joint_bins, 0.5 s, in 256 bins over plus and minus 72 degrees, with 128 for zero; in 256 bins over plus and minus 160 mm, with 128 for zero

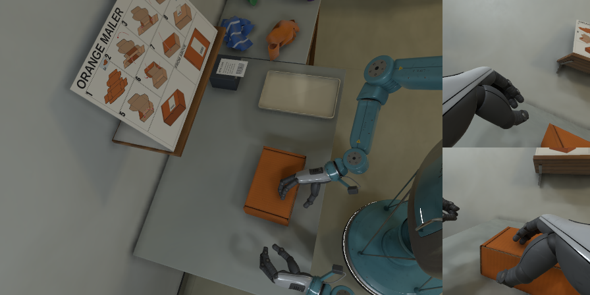R joints 58 26 -97 107 -24 -54 131, 474 53 860, 30 65 -70, 94 -6 35, 67, tips 15 7 125, 22 86 126, 5 91 124. L joints -4 35 -16 109 -79 -13 172, 509 230 907, 67 -69 -26, -73 -58 -36, 15, tips 15 -32 124, 21 -62 125, 4 -62 125. Torso joints 304. Base. Camera 437 335 1906, 28 -35 -89, -94 -28 -18

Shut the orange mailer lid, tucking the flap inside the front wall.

137 130 128 139 140 121 123 172 128 128 128 128 128 128 128 126 128 128 128 128 128 128 128 128 41 128 128 128 128 128 128 128 128 128 128 128 128 128
